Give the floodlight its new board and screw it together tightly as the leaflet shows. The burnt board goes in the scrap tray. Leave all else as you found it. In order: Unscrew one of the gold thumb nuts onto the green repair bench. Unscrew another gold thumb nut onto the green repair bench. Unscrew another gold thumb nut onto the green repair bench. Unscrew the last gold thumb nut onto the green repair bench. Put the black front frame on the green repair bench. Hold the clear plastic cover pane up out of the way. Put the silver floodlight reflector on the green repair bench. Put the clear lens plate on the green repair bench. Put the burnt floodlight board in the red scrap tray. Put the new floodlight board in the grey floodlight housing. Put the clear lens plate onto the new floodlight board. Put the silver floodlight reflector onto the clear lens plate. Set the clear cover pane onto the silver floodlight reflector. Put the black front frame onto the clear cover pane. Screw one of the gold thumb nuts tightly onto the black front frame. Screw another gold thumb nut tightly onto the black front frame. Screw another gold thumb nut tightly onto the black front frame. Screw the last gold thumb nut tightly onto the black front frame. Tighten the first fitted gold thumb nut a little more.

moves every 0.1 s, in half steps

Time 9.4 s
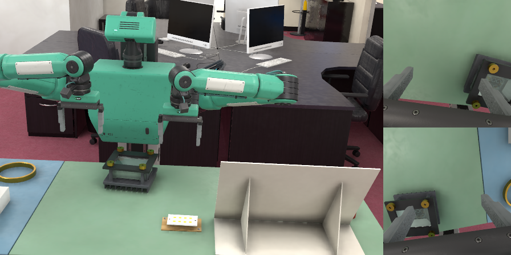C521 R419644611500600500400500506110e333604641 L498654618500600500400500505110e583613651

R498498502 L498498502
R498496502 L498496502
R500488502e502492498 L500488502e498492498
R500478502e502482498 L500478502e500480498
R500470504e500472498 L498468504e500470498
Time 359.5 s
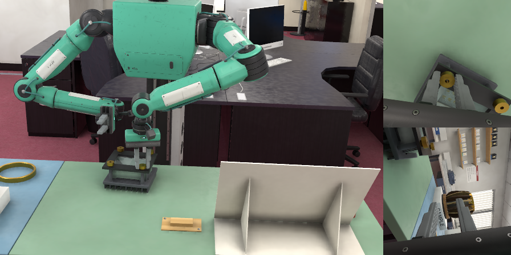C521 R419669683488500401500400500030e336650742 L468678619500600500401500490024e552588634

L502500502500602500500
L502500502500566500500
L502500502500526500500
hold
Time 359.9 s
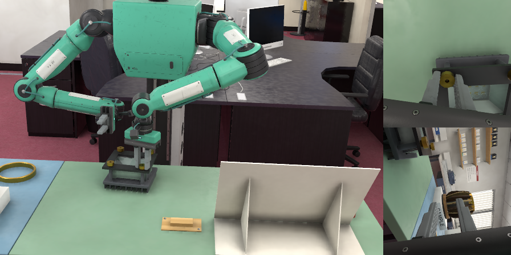C521 R419669683488500401500400500030e336650742 L468678619500600500407500536024e551586633

hold
L502500502500502500513
hold
hold
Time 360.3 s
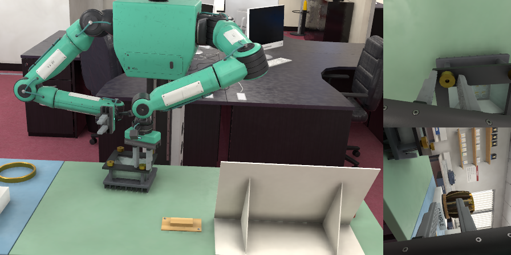C521 R419669683488500401500400500030e336650742 L468678619500600500407500538036e551587633

hold
hold
hold
L500482502500456500500
L501468506500410500500e508486501
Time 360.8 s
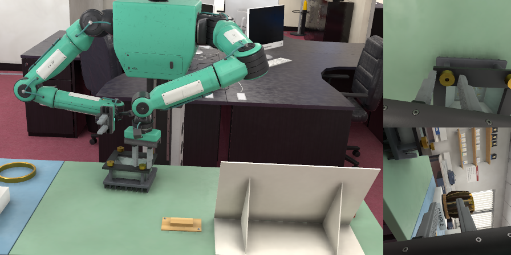C521 R419669683488500401500400500030e336650742 L468677619500600500403500526036e552586633

L504462518500394500500e508482501
L507462533500394500500e514482502
L509470553500392500500
L511480567500392500500
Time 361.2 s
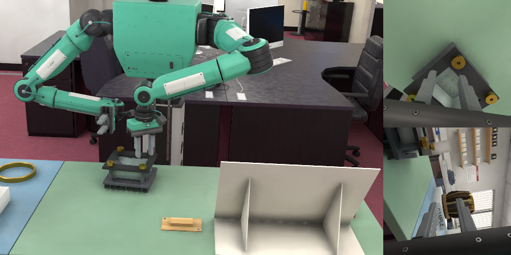C521 R419669683488500401500400500030e336650742 L469669628500600500420500440036e555583634

L512494575500392500500
L512508575500392500500
L512512573502390500500e506522503
L511512567502392500500
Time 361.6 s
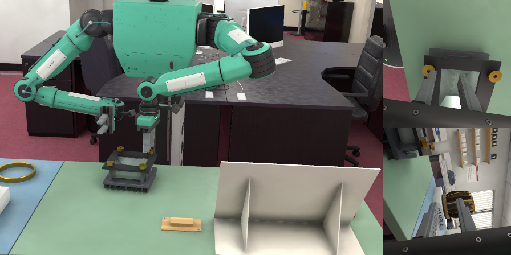C521 R419669683488500401500400500030e336650742 L471670643500600500488500401036e558586635

L507508554500392500500
L505506536500400500500
L502502518500438500500
L503500508500476498500
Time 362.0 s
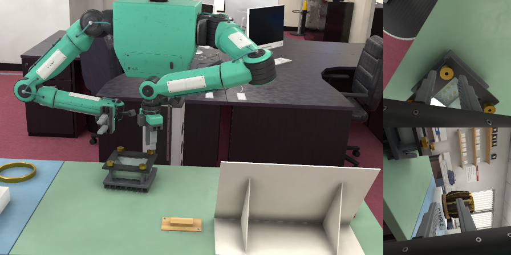C521 R419669683488500401500400500030e336650742 L472672649500600500545500410036e559592636

hold
hold
L500514502500486502500
L502526502500472502500
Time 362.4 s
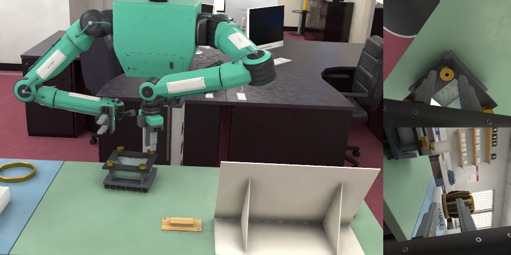C521 R419669683488500401500400500030e336650742 L472674649500600500552500414036e559593636

L502528502500478500500
L502522502500492500464e496510501
L500512502
hold
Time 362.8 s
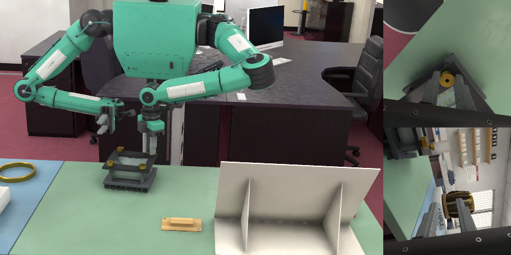C521 R419669683488500401500400500030e336650742 L472677650500600500557500418023e559595636

L502502502500500500500
L502502502500506500500
L502502502500542500500
L502502500500580500500
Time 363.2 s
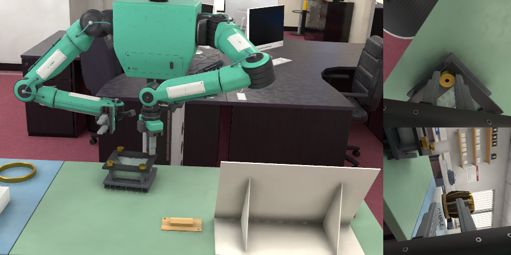C521 R419669683488500401500400500030e336650742 L472677650500600501540501408023e558595636

L502502500500598500500e489474493
L502502500500602500500
L502504500500602500500
L502504500500604500500
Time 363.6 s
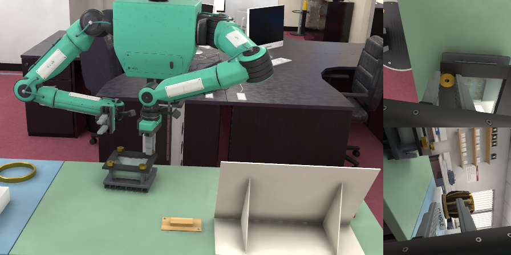C521 R419669683488500401500400500030e336650742 L472677650500600501466501406023e556589635

L502504500500604502500e487476496
L504504499500602502500
L504504499500602500500
L504504499498604500500
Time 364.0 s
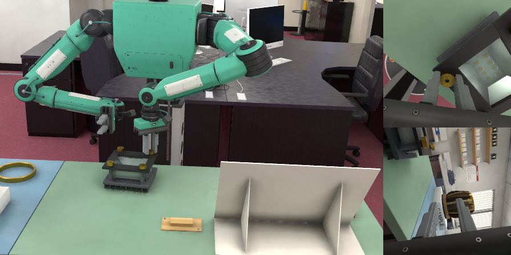C521 R419669683488500401500400500030e336650742 L472677650500600500411500454023e554584634

L504504499500604500500e483476496
L504504499500598500500
L502504500500564498500
L502504502500526498500
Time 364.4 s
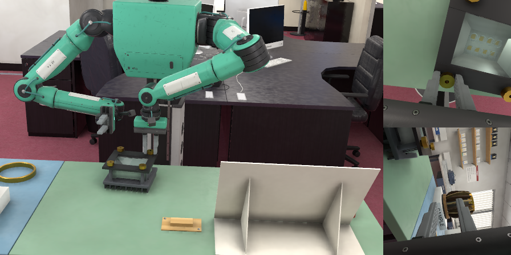C521 R419669683488500401500400500030e336650742 L472678649501600500400501507024e551580633

hold
hold
L504502501500540500500
L504502501500574500500
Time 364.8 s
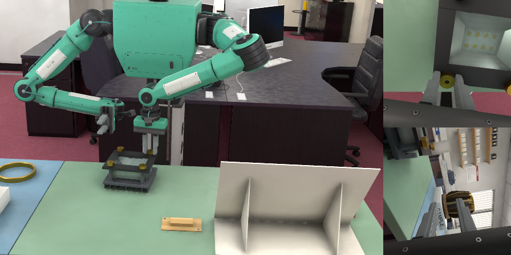C521 R419669683488500401500400500030e336650742 L472678649500600500403500526024e551580633

L504502501500556500500
L504502503
hold
hold
L504502503500504500512
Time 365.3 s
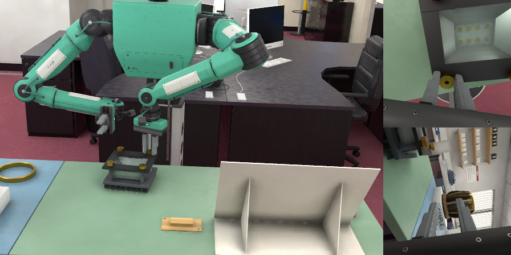C521 R419669683488500401500400500030e336650742 L472678649500600500409500540024e550579633

hold
hold
L502498502
hold
hold
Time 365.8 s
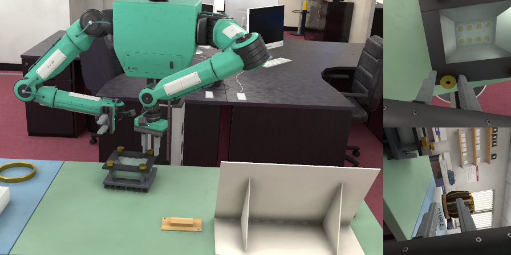C521 R419669683488500401500400500030e336650742 L472678649500600500409500542036e551579633

L500478502500494500500
L494458499500480500540e496470501
L479452493500450500540e490474499
L464452485500420498540e479484497
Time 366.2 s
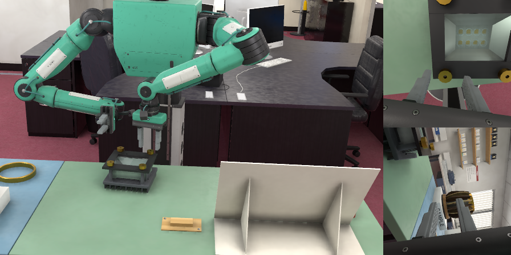C521 R419669683488500401500400500030e336649742 L470671648500600500403500524063e550574633

L453452480500408498540e469490496
L444450475498406500528e465490497
L442454477500404500500e463486497
L442452477500404500500
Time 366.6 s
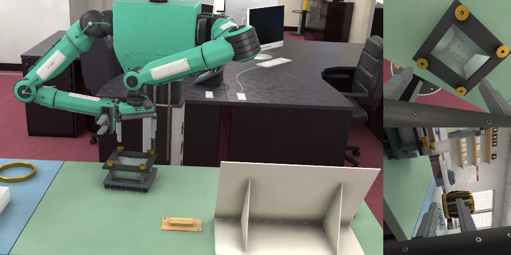C521 R419669683488500401500400500030e336651742 L458661643501600501411501455110e542572632

L444454477498406500500
L449460479498404500500
L462468485500404500500
L477478491500412500500
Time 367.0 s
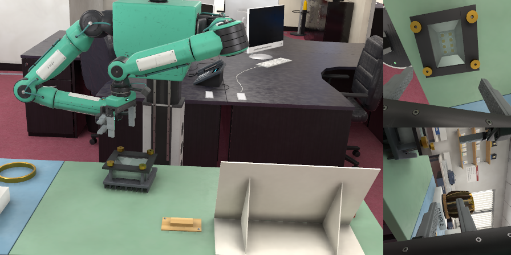C521 R419669683488500401500400500030e336651742 L448653638501600500454501411110e534568632

L489488495498444502500
L498494500498480502500
hold
hold
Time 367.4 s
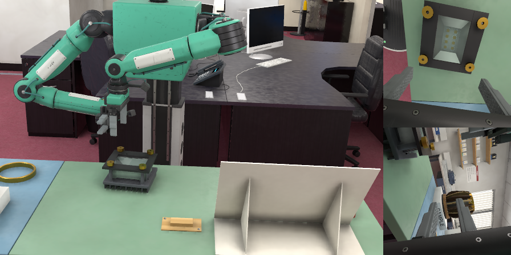C521 R419669683488500401500400500030e336651742 L446651637500600500487500401110e533568632

hold
hold
hold
hold
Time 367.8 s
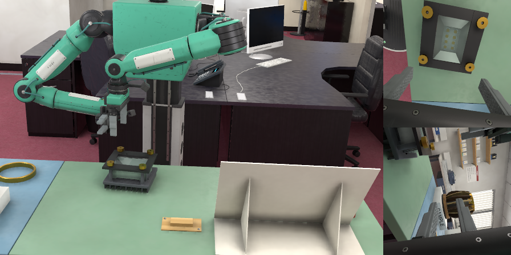C521 R419669683488500401500400500030e336651742 L446651637500600500486500401110e533568632

hold
hold
hold
hold
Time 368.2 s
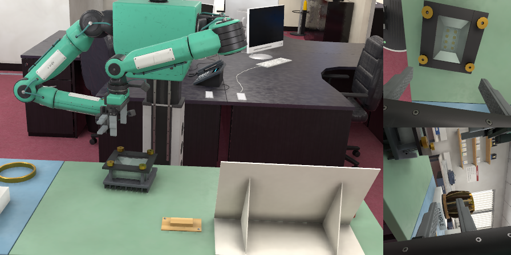C521 R419669683488500401500400500030e336651742 L446651637500600500486500401110e533568632

done
